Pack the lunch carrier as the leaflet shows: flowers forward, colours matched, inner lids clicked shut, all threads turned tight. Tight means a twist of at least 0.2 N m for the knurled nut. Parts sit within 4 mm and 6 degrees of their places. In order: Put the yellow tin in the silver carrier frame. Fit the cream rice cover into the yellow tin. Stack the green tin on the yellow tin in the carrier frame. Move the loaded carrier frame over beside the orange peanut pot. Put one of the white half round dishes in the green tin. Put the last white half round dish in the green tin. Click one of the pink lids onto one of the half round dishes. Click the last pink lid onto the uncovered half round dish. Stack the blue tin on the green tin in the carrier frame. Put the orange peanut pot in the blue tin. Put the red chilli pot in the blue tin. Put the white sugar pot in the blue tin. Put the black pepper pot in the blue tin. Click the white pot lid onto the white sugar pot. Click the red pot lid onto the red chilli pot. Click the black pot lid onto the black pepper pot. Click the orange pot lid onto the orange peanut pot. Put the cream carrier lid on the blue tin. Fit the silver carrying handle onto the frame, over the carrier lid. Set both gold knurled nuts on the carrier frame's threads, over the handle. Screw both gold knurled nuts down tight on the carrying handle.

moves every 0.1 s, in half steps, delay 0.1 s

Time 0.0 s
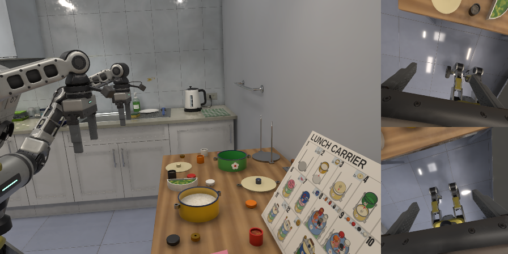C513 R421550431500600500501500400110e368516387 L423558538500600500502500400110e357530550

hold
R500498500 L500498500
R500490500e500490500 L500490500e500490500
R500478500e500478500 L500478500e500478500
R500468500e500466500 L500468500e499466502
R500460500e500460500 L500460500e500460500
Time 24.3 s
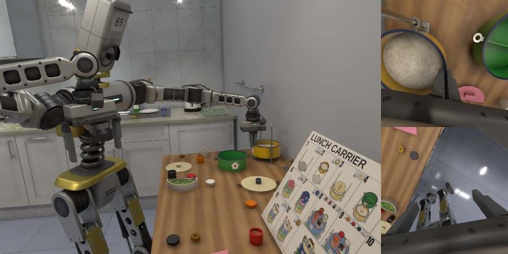C513 R433552416500600500429500429110e366507390 L566604564500600500400500495004e500539591

L500504500500500500518e501494498
hold
hold
hold
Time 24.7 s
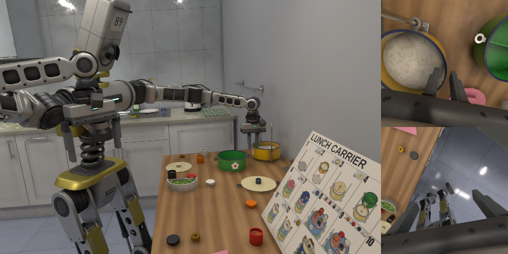C513 R432552416500600500429500429110e366506390 L566606563500600500400500495022e500539590

L500498500
L500486500
R500500500 L500470500
L495454497
L488446488500500500503
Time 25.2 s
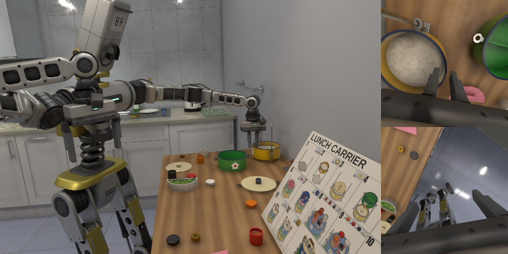C513 R433552416500600500429500429110e366507390 L566602563500600500400500495022e500538591

L464452467
L438464443500502500500
L419478425500504500500
L409486414500504500504
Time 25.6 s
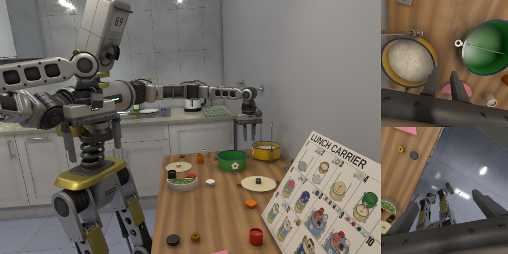C513 R432552416500600500429500429110e366507390 L558592556500600500400500495025e498535595

L403496409499504502500e497498505
L401500408499504502503e504498493
L401504408499504502500e513504478
L403508409501504503500e518506469
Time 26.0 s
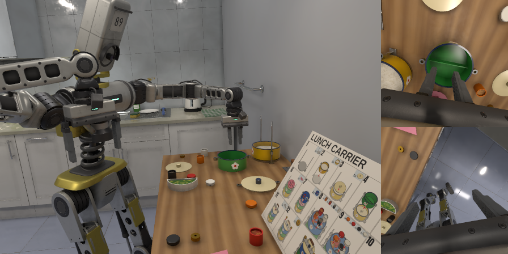C513 R433551416500600500429500429110e366506390 L535590535501600500400501499032e497535596

L412508416501504503500
L424506428
L444508449499502502500
L467506469
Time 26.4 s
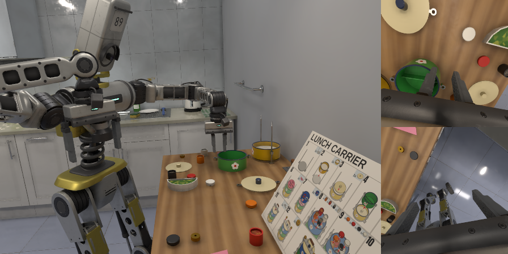C513 R432552416500600500429500429110e366507390 L517592518500600501400500501032e501537588

L485502486
hold
hold
L500500500
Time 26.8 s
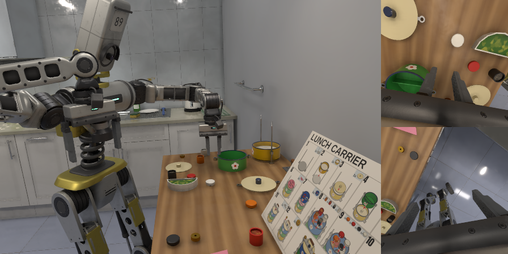C513 R432552416500600500429500429110e366507390 L514593516500600500400500501032e502537587

hold
hold
hold
L500502500
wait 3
B499500504
B494500514
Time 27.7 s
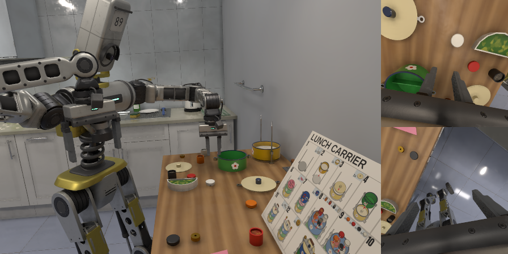C513 R432552416500600500429500429110e366507390 L514593516500600500400500501032e502537587

B488500528
B482499541
R501498503 L498500503 B477499553
L499500502 B473499563
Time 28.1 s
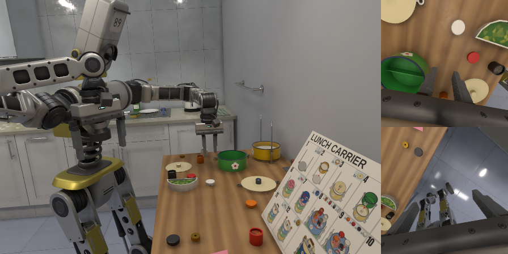C513 R436552421500600500435500424110e371507390 L510593527500600500400500494032e492537596

B470498569
R499500502 B469498572
L499498502 B469498572
B471498568
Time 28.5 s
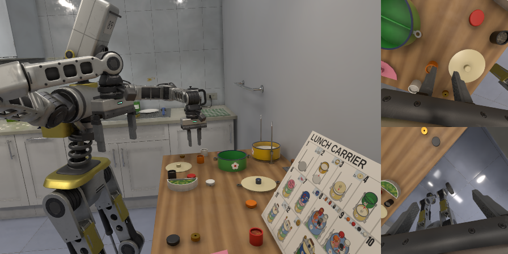C513 R442552436500600500452500412110e386506392 L493593555500600500404500474032e461537619

L500500500 B474498561
B478499552
B483499541
B489499527
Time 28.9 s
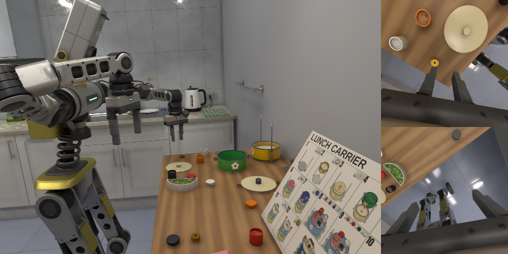C513 R445552452500600500470500404110e400506398 L471593578500600500411500455032e424537636

R501500498 L504500498 B495500513
R500502496 B504500509
B515500520
R503500502 L502502501 B526501538
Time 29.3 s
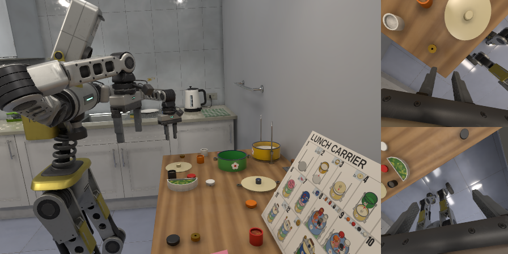C513 R446552455501600500475500403110e403507398 L467593582500600500413500451032e421537637

B534502553
R504500505499500502500 B540503562
L499502502 B543503566
B542502564
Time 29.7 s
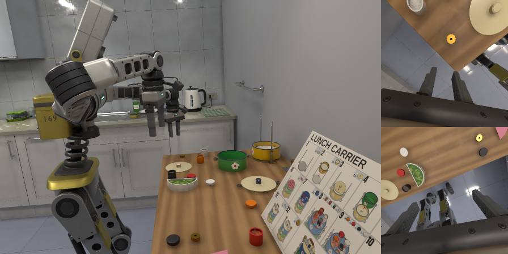C513 R469552469500600500489500401110e434506407 L471593598500600500421500439032e417537645

B536502556
B528501543
B517501528
R498500496 L499498497
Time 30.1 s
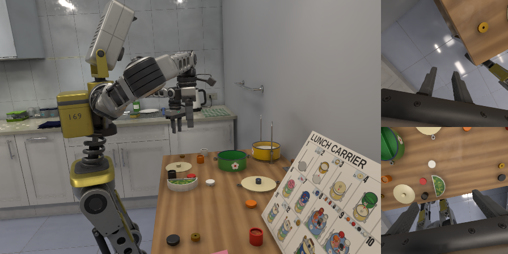C513 R495552491500600500507500400110e472506424 L473593618500600500433500426032e410537655

R496500495 L500498496
hold
hold
hold
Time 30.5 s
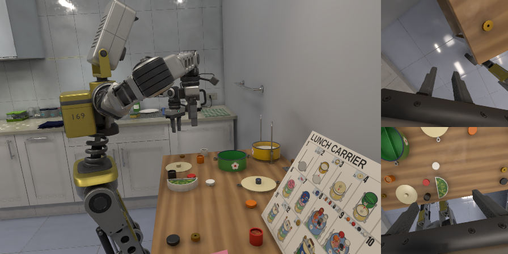C513 R495552491500600500508500400110e472506424 L472593618500600500434500425032e410537655

hold
hold
L502500485500500500503
L501502466500500500504
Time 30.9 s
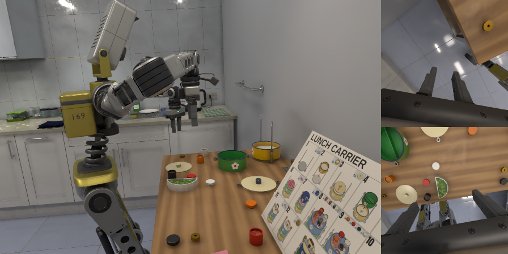C513 R495552491500600500508500400110e472506424 L473593617500600500434500425035e411538654

L503504435500502500500
L503508407500502500503
L505510385500502500500
L505512373500502500500
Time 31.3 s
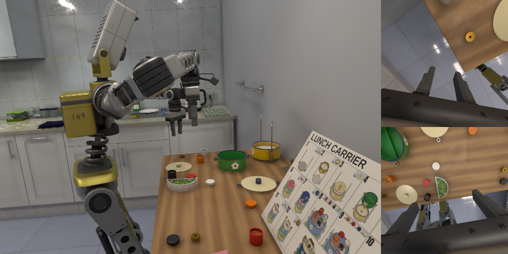C513 R495552491500600500508500400110e472506424 L473594598500600500433500426039e423541649

L508516368500504500500e589518439
L508518368500504500505e589518427
L507524370e583522417
L506530371498502499500e573526411
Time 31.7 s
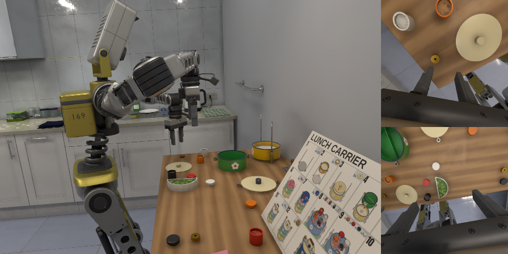C513 R495552491500600500508500400110e472506424 L475599570500600501431500427044e442545633

L504538386
L504542410498502499500
L503540446
L501534478
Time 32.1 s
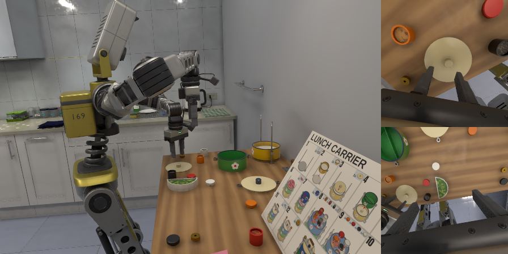C513 R495552491500600500508500400110e472506424 L475607550500600501430500428044e451551618

L500520496
hold
hold
hold
L500504500
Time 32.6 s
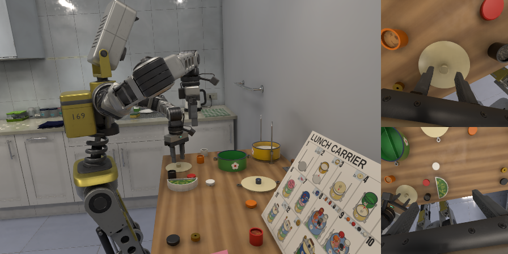C513 R495552491500600500508500400110e472506424 L476610549500600500430500428044e451552617

L499512502499502502500
L499522502
L499526502
L500524500
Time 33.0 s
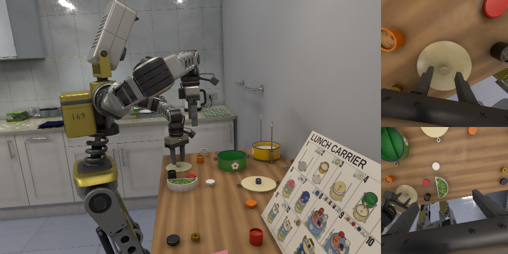C513 R495552491500600500508500400110e472507424 L475614550499600500430499429044e450554617

L500520500501500498489
L500512500
L500506500500500500478
hold
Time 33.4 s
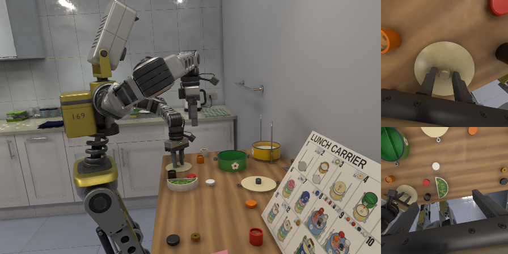C513 R495552491500600500508500400110e472507424 L475617550500600500430500429021e450556617

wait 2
L500498500
L501488503
L500474512
L496460539500504500500
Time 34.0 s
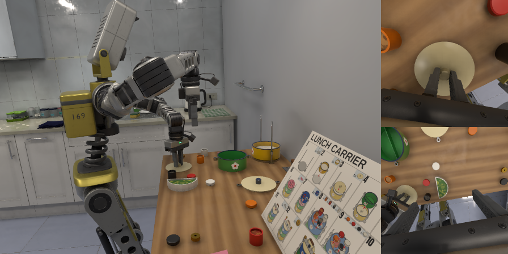C513 R495552491500600500508500400110e472507424 L475616550500600500430500429021e450555617

L493452568500506500500
L492452597500510500500
L491458615502512501500
L487464622502512501500e428460588
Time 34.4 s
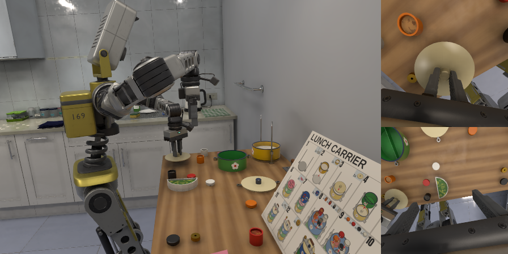C513 R495552491500600500508500400110e472507424 L474606563500600500427500432021e444549629

L489468623502512501500e421462579
L489472626500512500500e412466571
L488474625500512500500e413468558
L488476625502512501500
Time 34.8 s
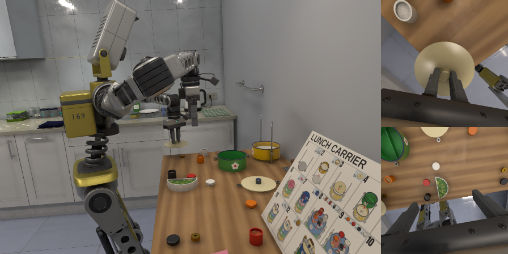C513 R495552491500600500508500400110e472507424 L471598594500600500420500440021e421540650

L489478623502512501500
L491480615500512500500
L491484599500510500500
L493490568
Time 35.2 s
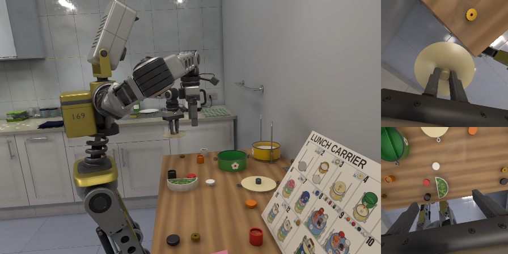C513 R495552491500600500508500400110e472507424 L469594617500600499415500447021e408536655

L497494540
L499498518
L499500506
hold
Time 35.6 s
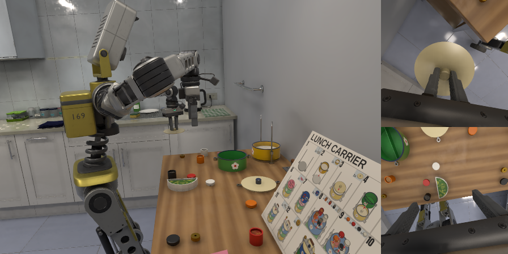C513 R495552491500600500508500400110e472507424 L468592627500600500414500448021e403535657

hold
hold
hold
L501500498
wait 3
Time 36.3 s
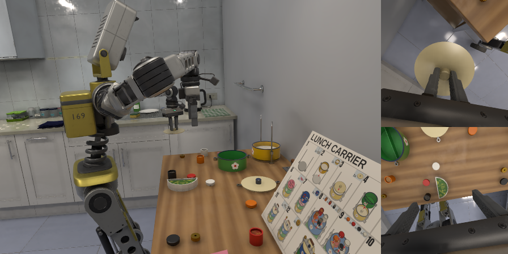C513 R495552491500600500508500400110e472506424 L468593627500600500414500448021e403535657

B500500498
B500500491
B500500482
B500500473
L501498498 B500500464
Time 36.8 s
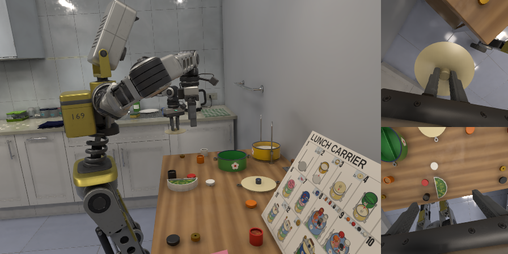C513 R494552489500600500505500400110e469506422 L471593625500600500413500451021e406535657

R499500497 B500500455
B500500447
L501500498 B500500440
B500500434
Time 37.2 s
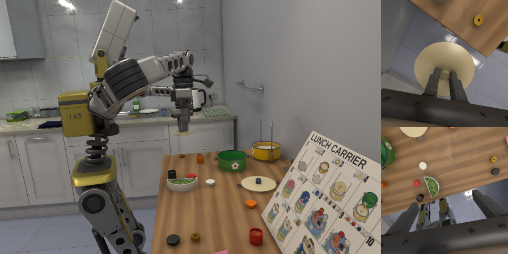C513 R487552474500600500490500401110e449507410 L485593612500600500406500465021e429535653

B500500429
B500500426
B500500423
B500500420
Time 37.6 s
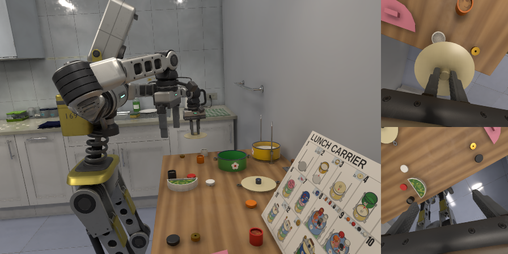C513 R473552456500600500468500405110e421507402 L502593591500600500401500486021e456535643

B500500419
R498500499 B500500419
B500500421
B500500423
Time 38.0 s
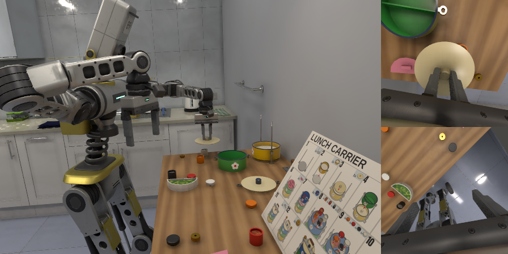C513 R453552439500600500446500416110e389507400 L514593564500600500401500510021e483535625

B500500427
B500500432
B500500438
R502500501 B500500444
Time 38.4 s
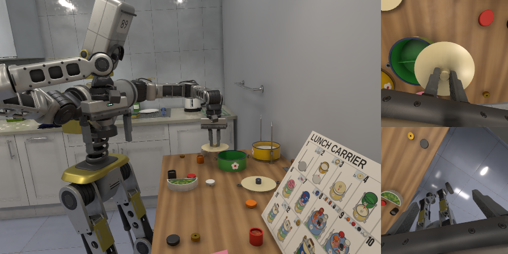C513 R435552430500600500431500428110e369507403 L519593540500600500404500529021e497535609

B500500451
B500500460
B500500468
B500500477
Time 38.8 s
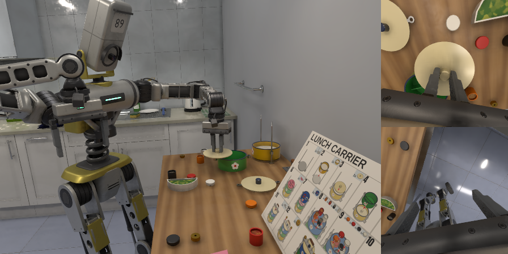C513 R420552426500600500421500439110e350507408 L519593522500600500410500544021e508535593

R502500501 L501500503 B500500487
hold
hold
hold
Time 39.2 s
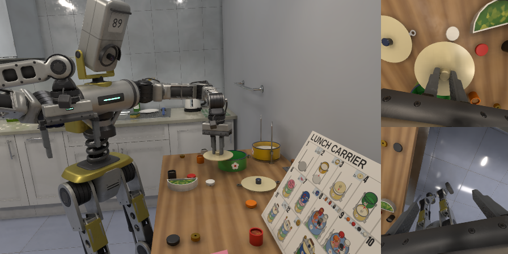C513 R415552425500600500418500443110e345507411 L519593517500600500412500548021e511535588

hold
L509492508
L520484517500502500500
L540468530500504500500
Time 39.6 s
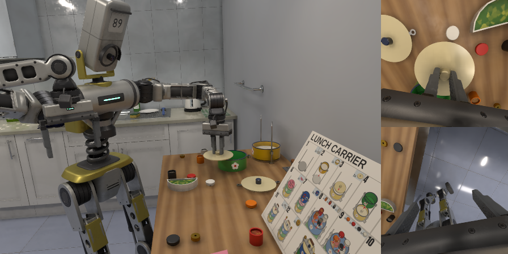C513 R415552425500600500418500443110e345507411 L520592518500600500412500548021e511535590

L558454543500506500500
L574444555500508500500
L582440562500510500500
L586438566501512498500
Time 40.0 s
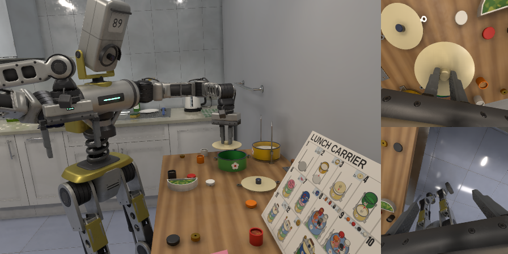C513 R415552425500600500418500443110e345507411 L531583526500600500414500552021e509532595

L588438568501512498500
L590440569501510498500
L592444568501510498500e504478489
L592448568501510498500e509478480
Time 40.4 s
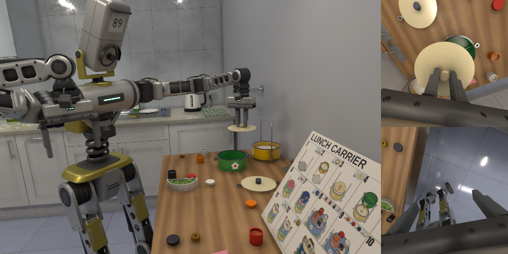C513 R415552425500600500418500443110e345507411 L553568543500600499419500559021e508527596

L592452568501512498500e515478467
L589462566501512498500e519476456
L583474560503510499500e516476445
L567496548e515480446
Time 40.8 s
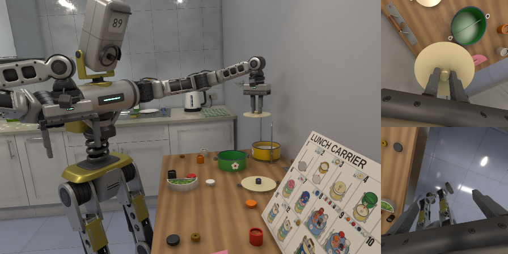C513 R415552425500600500418500443110e345507411 L573559557499600499425500566021e512522587

L551520536502502497500
L532550521
L514578508
L504602500
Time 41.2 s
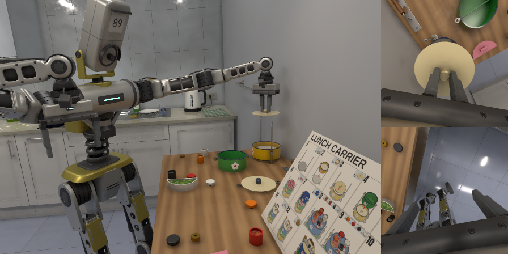C513 R415552425500600500418500443110e345507411 L581563564500600500426500567021e513522582

L501618498500500500500
L500614500
L500596500
L498570499
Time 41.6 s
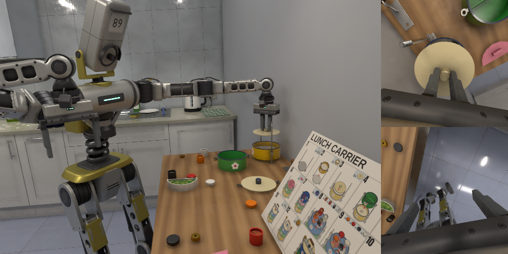C513 R415552425500600500418500443110e345507411 L582587564500600500426500567021e513533584

L498548499
L500524500
hold
hold
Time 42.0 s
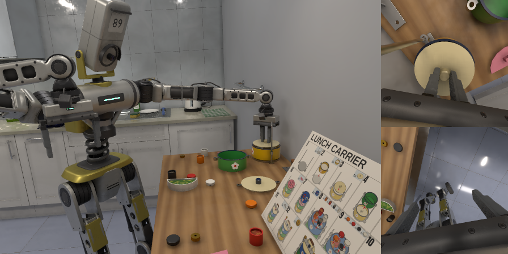C513 R415552425500600500418500443110e345507411 L582598564500600500426500567021e512538583

hold
L500500500
hold
L502500501
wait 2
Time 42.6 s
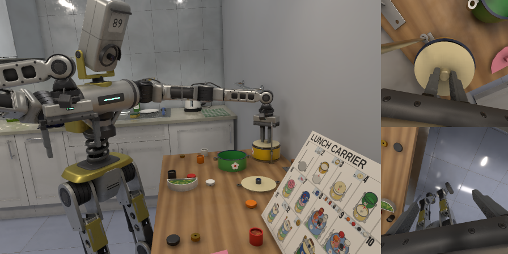C513 R415552425500600500418500443110e345507411 L582599564500600500426500567021e513538583

hold
L498500499
L498502499
L498506499
L500508500
L500510500
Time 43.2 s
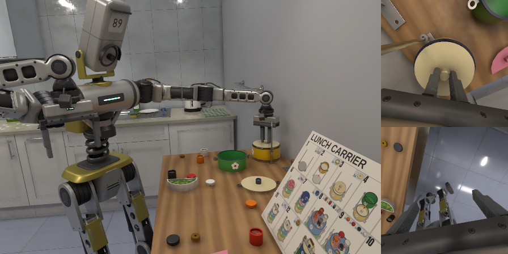C513 R415552425500600500418500443110e345507411 L582599564500600500426500567021e512538583

L500512500
L500512500
L500510500
L500510500
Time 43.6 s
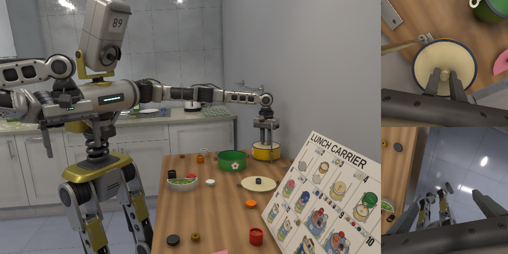C513 R415552425500600500418500443110e345507411 L582602564500600500426500567021e512539583

L500510500
L500512500
L500512500
L500510500
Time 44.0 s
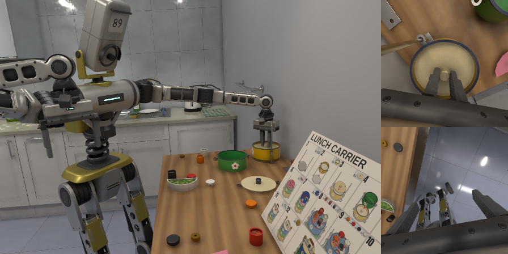C513 R415552425500600500418500443110e345507411 L582604564500600500426500567021e513540582

L500510500
L500512500
L500512500
L500500500
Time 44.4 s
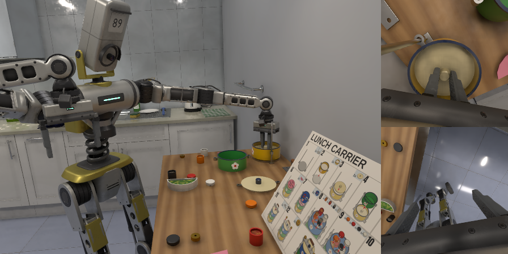C513 R415552425500600500418500443110e345507411 L582606564500600500426500567021e513541581

hold
hold
hold
hold
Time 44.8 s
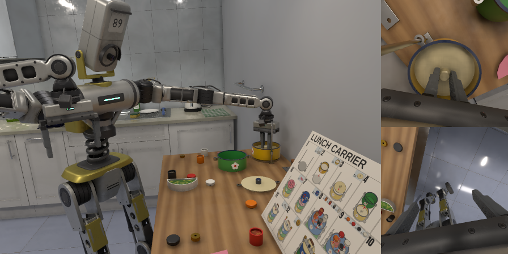C513 R415552425500600500418500443110e345507411 L582606564500600500426500567021e512541582

hold
L500510500
L500518500
L500526500
L500532500
L500532500
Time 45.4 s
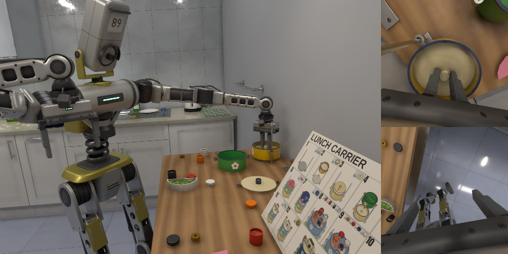C513 R415552425500600500418500443110e345506411 L582606564501600500426501567021e513541581

L500528500
L500516500
L500504500
L500502500
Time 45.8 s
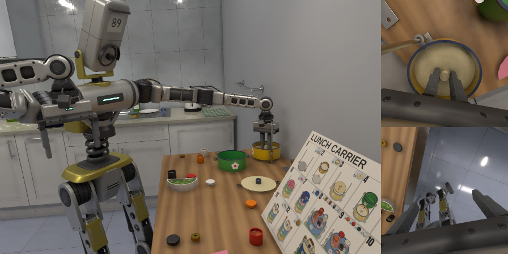C513 R415552425500600500418500443110e345507411 L582606564500600500426500567021e512541581

hold
hold
hold
L500502500500500500515
hold
